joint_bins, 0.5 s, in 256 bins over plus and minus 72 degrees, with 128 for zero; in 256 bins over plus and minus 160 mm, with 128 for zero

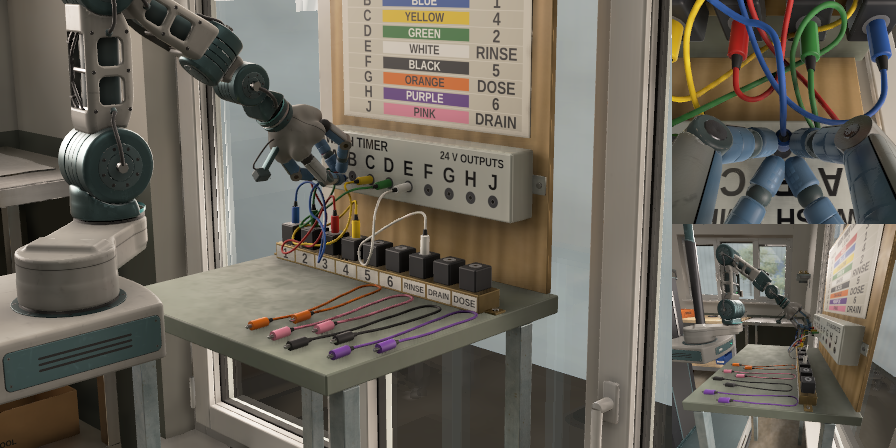R joints -38 46 -7 139 -6 -1 -50, 628 83 167, 76 1 -65, 45 71 54, 12, tips 0 -19 156, 19 0 156, 0 12 154, -10 0 154. Torso joints 576. Base. Camera -643 -1367 523, 64 73 -23, 75 -66 -2

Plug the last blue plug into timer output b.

129 127 130 125 128 128 128 0 128 128 128 127 128 128 128 127 128 129 128 128 128 128 128 128
